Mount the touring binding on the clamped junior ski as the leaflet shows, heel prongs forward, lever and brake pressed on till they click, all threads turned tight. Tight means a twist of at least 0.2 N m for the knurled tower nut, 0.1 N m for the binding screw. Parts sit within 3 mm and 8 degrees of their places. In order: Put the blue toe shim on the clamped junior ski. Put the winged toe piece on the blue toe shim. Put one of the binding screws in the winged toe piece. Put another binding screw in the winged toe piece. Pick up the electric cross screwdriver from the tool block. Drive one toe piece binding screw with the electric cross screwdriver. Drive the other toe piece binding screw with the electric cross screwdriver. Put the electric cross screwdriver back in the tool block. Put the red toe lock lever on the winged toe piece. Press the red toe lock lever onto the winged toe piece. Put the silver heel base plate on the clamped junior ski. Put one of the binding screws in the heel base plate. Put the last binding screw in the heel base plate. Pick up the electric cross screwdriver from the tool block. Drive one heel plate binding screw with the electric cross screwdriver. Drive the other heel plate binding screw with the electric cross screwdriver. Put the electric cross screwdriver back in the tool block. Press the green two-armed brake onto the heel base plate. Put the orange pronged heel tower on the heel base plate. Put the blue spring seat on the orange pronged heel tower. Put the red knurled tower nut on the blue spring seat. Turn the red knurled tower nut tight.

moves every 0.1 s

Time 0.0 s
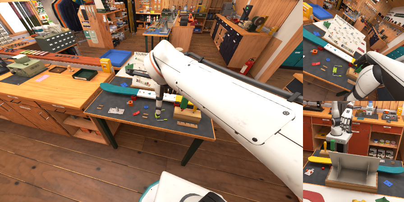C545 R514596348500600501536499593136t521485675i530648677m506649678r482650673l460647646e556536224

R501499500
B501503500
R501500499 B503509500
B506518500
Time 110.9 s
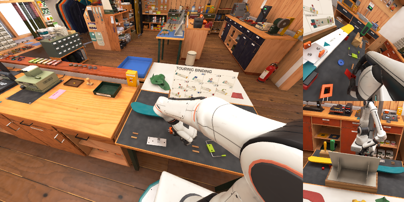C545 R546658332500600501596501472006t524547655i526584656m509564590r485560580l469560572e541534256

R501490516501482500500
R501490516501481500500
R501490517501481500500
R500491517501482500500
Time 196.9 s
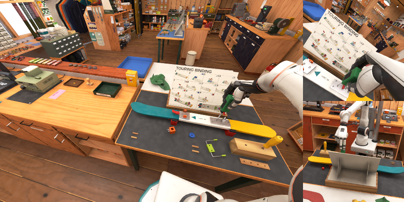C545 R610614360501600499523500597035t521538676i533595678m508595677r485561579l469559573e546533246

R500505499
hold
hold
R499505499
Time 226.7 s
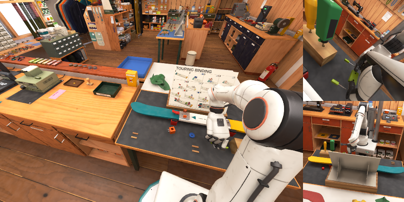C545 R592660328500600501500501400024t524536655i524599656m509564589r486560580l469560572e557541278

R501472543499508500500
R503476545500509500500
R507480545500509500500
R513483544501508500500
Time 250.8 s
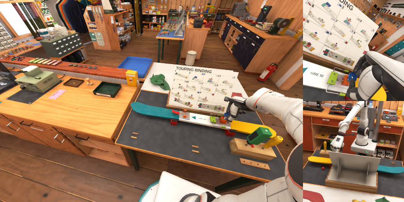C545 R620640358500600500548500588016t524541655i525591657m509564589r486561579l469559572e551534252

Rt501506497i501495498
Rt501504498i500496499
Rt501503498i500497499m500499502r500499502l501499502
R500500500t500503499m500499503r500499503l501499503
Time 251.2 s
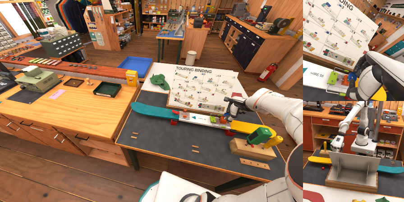C545 R620640358500600500548500588015t525541654i524592657m509564590r486560580l469559573e551534252

R500504499m500499504r500499504
R499507499l501499502
R499506499
R500503499
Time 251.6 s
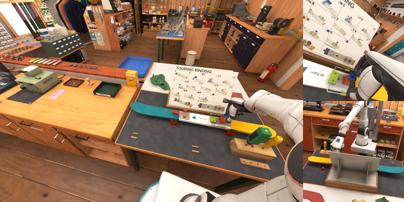C545 R620643358500600500548500588015t524541655i524592657m509563594r486560584l470558576e552534252

R500503499
R500504499
hold
hold
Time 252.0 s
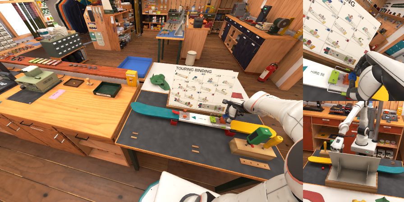C545 R620644358500600500548500588015t524541655i524592657m509563594r486560584l470557576e552534253

Rm500500501r500499501l500500501
hold
R500500499
R500503500
R500506500
R499508499
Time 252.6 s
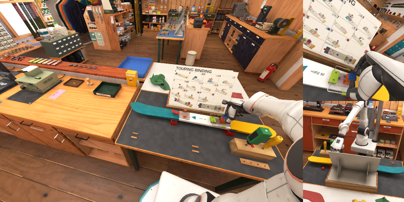C545 R620645358500600500548500588015t524541655i524591657m509563595r486559585l469557577e553534254

R500507499t500502499i500498499
R500504499t500501500i500499500
Rt500499500i500501500
Rt500499500i500502500
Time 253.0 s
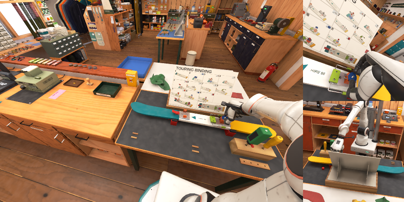C545 R620647358500600500548500588016t524540655i524591657m509563595r486559585l469557577e553534254

Rt500498500i500503500
Rt500497500i500503500
Ri499504500m500499505r500500503l500499502
Rm500499507r500497505l500500504
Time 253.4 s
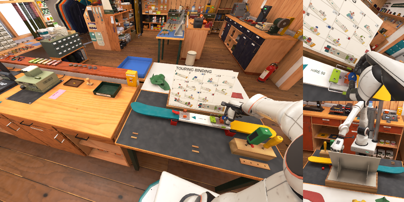C545 R620648358500600500548500588020t524538655i524595657m509563596r486559585l469557577e553534254

Ri500501500m500500508r500497505
Rm500500506r500498504l500500504
R500498500r500500503
R500493500
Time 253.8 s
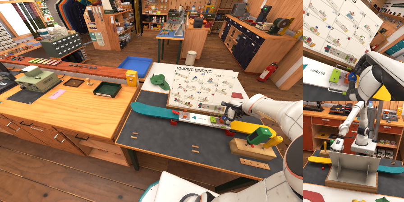C545 R620647358500600500548500588021t524537655i524596657m509562604r486556591l469557582e553534254

R500486499m500500501r500501502l501499501
R500479499r500501502l501499501
R499478499l501499501
R499486500l501499501
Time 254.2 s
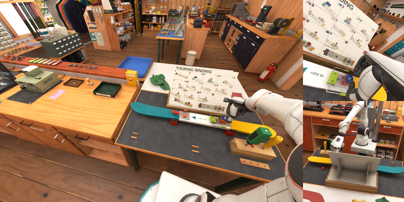C545 R620641358500600501548499588021t524537655i524596657m509562605r486557593l470556583e551533251

R500495500
hold
hold
hold
Rt500496505i499506507m499500506
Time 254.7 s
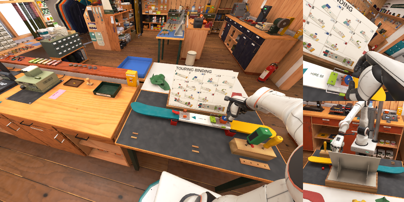C545 R620639358500600500548500588021t524537655i524596657m509562605r486557594l470555584e551533251

Rt500483517i501522519m498502529
Rt501467522i501540520m498531559
Rt499458515i505543511m500576563
Rt498464504i508524503m502574541
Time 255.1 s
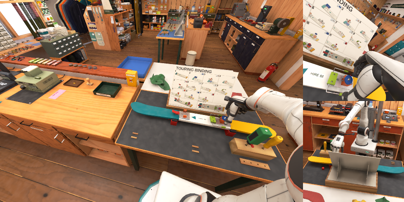C545 R620639358500600500548500588108t524498678i527643678m507611674r486557594l470555584e551533251

Rt497480498i506507500m502550512
Rt498492498i505503499m501524500
hold
hold
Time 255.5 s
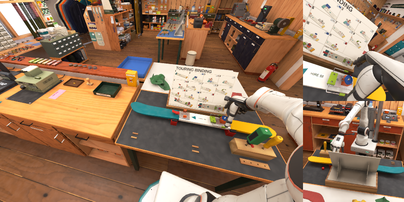C545 R620639358500600500548500588136t521485675i533645678m509648678r486557594l470555584e551533251

hold
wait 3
R500500499500495500500t500509501i501499499m500495500
R500499499500489500500t500515501i501493499m500489500
R501496500500485500500t500516501i501492499m500487500
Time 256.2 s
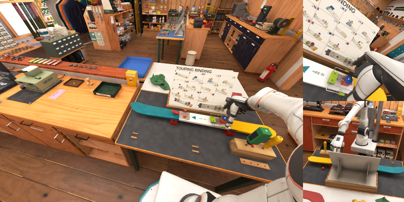C545 R620639358500600500540500592128t522493676i533640680m509644678r486557594l470555584e552534252

R502493500500483500500t500513500m500488500
R508492501501482501500t500513500i500494499m500488500
R515493501501481501500t500514500i500489500m500488500
R521497502500481501500t500514500i500488500m500488500
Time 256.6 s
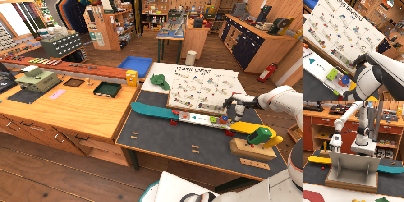C545 R623636358500600500514500599097t522510677i534630678m509628678r486557594l470555584e557535256

R522502503500482501500t500511500i500488500m500488500
R523505504500482501500t500510500i500488500m500488500
R522506504500482500500t500509500i500488500m500488500
R521507504500482500500t500508500i500488500m500488500
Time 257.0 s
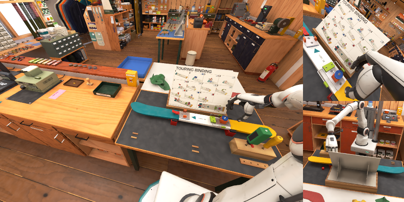C545 R633638360500600500485500599068t522524677i534614678m509613678r486557594l470555584e569539265

R520507504500482501500t500508500i500488500m500488500
R521508505500482501500t500508500i500488500m500488500
R521508505500482500500t500509500i500489500m500490500
R520509505500482500500t500502500i500495500m500495500
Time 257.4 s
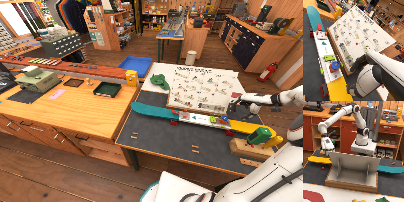C545 R641641362500600499461500592046t522532677i534600678m509599678r486557594l470555584e583547273

R519509505500482500500t500503500i500496500m500497500
R518510505500482500500
R518511504500482500500t501514497i499493498m500493498r500500497l500501498
R518513504500483500500t500501500i500499500m500499500r499500500l500500501
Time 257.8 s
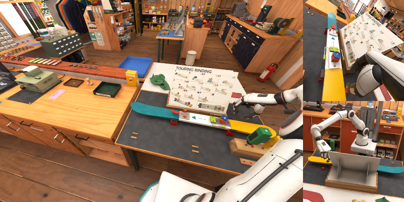C545 R649645364500600500437500578038t522536677i534595678m509595678r486557594l470555584e596560282

R517514505500482500500t500499500i500501500m500501500l500500501
R514516505500482500500m500504501
R511518504499482500500
R508519503499483500500
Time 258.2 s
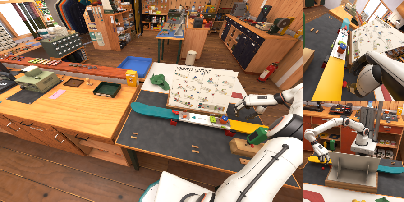C545 R657653367500600500416500554036t522538676i534595678m509595678r485557594l470555585e606578291

R506521502500483499500
R502523501500488499500
R499522500499494500500
R499513500
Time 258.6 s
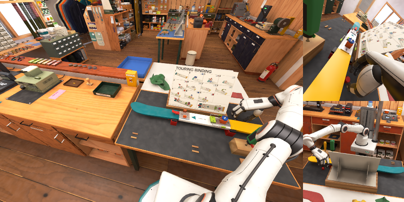C545 R659662367500600500408500538036t522538676i534595678m509595678r485557594l470555585e610593296

R499504500
R499499499
hold
hold
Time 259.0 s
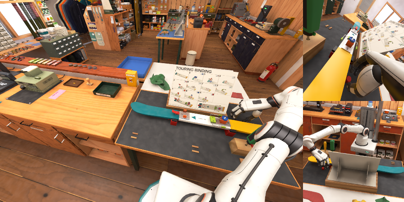C545 R659664367500600500407500538036t522538676i534595678m509595678r485557594l470555585e611594296

hold
hold
R498498500
hold
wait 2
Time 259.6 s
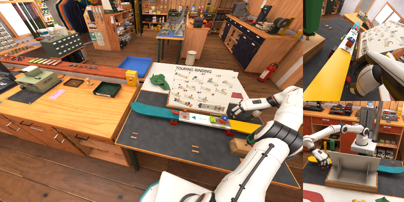C545 R659664368500600500407500538036t522538676i534595678m509595678r485557594l470555585e611594296

R499507496
R499514494
R499514496
R499509498
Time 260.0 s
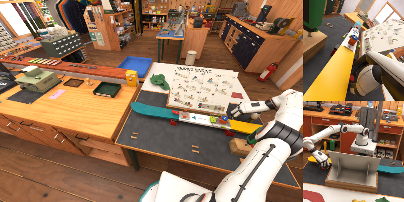C545 R659669366500600499407500538036t522538676i534595678m509595678r485557594l470555585e611593295

R498505499
hold
hold
Rt500502500i500498500m500498500
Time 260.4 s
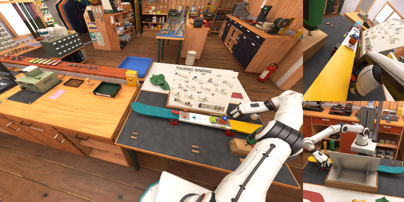C545 R659670366500600499407500538036t522538676i534595678m509595678r485557594l470555585e611593295

Rt500504500i500496500m500496500
Rm500496500
Rt500504500i500496500m500496500
Ri500496500m500496500
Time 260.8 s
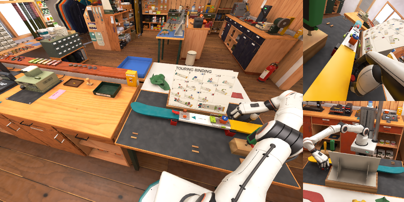C545 R659670366500600500407500538027t522542676i534590678m509590678r485557594l470555585e611593295

Rt499503500i500496500m500496500
Rt499503500i500496500m500496500
Rt500503500i500496500m500496500
Rt500499500i500496500m501500500
